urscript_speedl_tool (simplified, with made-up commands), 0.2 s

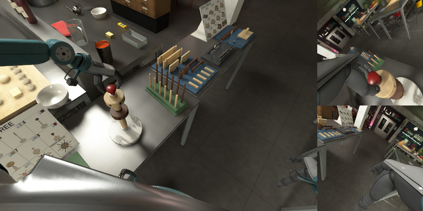R 449 574 131, -12 98 12, 71 0 70, 96, tips 15 -12 123, 21 106 124, 4 106 125. L -197 474 431, -1 100 -1, -87 -2 -49, 44, tips 15 -17 124, 21 -76 126, 4 -76 126. Base. Camera 856, 0 81 59, 100 0 0

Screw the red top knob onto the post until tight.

right: speedl(in_tool([0.000, 0.000, 0.000, 0.00, 0.00, 0.00]), a=5)
right: rq_move(0)
right: set_thumb([0.000, 0.000, 0.000])
right: set_index([0.000, 0.000, 0.000])
right: set_middle([0.000, 0.000, 0.000])
left: speedl(in_tool([0.001, -0.001, 0.000, 0.00, 0.02, -1.05]), a=5)
left: rq_move(139)
left: set_thumb([0.000, 0.000, 0.000])
left: set_index([0.000, 0.000, 0.000])
left: set_middle([0.000, 0.000, 0.000])
set_base([0.000, 0.000, 0.00])
